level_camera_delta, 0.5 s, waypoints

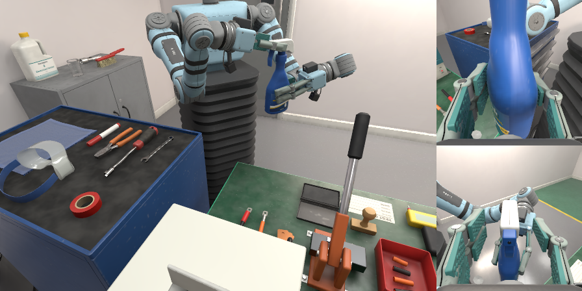R 143 158 710, 84 26 48, 50 0 -87, 65. L 172 304 728, -95 25 -21, -21 0 98, 55. Camera 580, -3 57 82, 100 5 0

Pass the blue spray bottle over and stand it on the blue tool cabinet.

R513504508500499500500 L499499500500500500490
